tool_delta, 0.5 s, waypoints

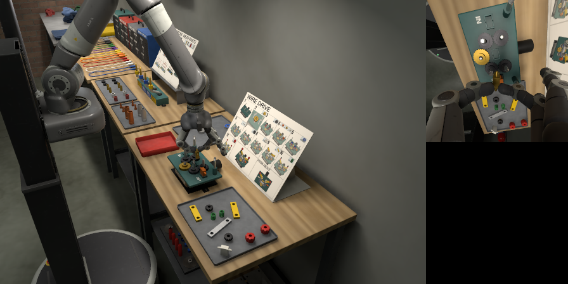R -54 705 1090, 2 100 0, 97 -2 24, 6, tips 0 -17 158, 30 95 177, 0 12 160, -30 97 175. Base. Camera 863, 0 52 85, 100 -1 0

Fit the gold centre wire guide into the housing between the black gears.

R543497548501501472494t500508495i500500500m500487492r500498501 B500500500
